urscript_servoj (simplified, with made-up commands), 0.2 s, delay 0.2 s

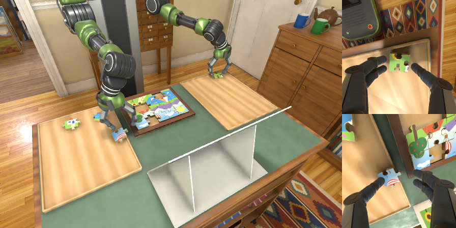R joints -8 12 76 -28 -97 -68, 527 -190 61, 11 17 -98, 24 95 19, 61, tips 0 -40 146, 12 39 147, -12 38 147. L joints 24 -13 98 -33 -61 -123, 358 406 37, -1 -1 -100, 32 95 -1, 52, tips 0 35 145, 12 -34 146, -12 -34 146. Torso joints 759. Base. Camera 1061 -284 585, -64 36 -68, 48 88 2
right: servoj([-0.1342, 0.2031, 1.3307, -0.4914, -1.6847, -1.1805])
right: rq_move(131)
right: set_thumb([0.000, -0.040, 0.146])
right: set_index([0.012, 0.039, 0.147])
right: set_middle([-0.012, 0.038, 0.147])
left: servoj([0.4191, -0.2191, 1.7059, -0.5749, -1.0697, -2.1455])
left: rq_move(150)
left: set_thumb([0.000, 0.035, 0.145])
left: set_index([0.012, -0.034, 0.146])
left: set_middle([-0.012, -0.034, 0.146])
set_torso([0.759])
set_base([0.000, 0.000, 0.0000])

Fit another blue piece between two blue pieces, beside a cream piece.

right: servoj([-0.0682, 0.2245, 1.2517, -0.5047, -1.4994, -1.4958])
right: rq_move(129)
right: set_thumb([0.000, -0.041, 0.146])
right: set_index([0.012, 0.039, 0.146])
right: set_middle([-0.012, 0.039, 0.147])
left: rq_move(149)
set_base([0.000, 0.000, 0.0004])
